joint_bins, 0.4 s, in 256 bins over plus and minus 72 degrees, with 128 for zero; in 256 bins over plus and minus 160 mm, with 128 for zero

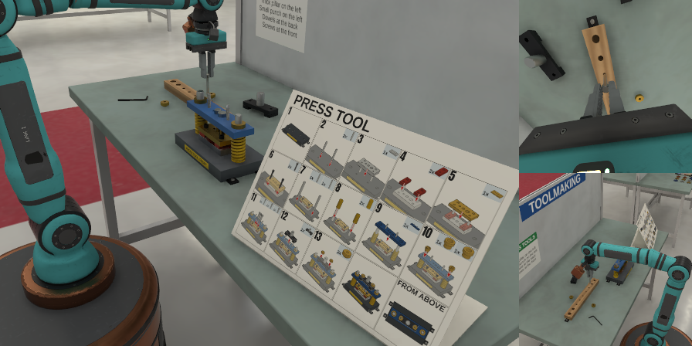R joints 21 -11 106 0 84 -88, 517 -176 999, 1 1 -100, -92 40 0, 12. Base. Camera -568 -1053 1418, 74 47 -48, 54 -84 3

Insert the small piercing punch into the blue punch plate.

147 123 123 128 138 109 16 128 128 128
